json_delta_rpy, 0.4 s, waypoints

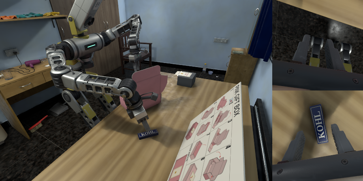R 629 -294 74, 23 22 -95, 68 -74 0, 52. L 359 170 132, 8 0 -100, 0 -100 0, 30. Base. Camera 835 -734 528, -42 76 -49, 89 45 -6

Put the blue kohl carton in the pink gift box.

{"right": {"position": {"x": 2.1, "y": 4.3, "z": -55.3}, "rotation": {"roll": -0.2, "pitch": 0.0, "yaw": -0.3}, "grip": 0.42}, "left": {"position": {"x": 0.2, "y": 0.0, "z": -0.1}}}
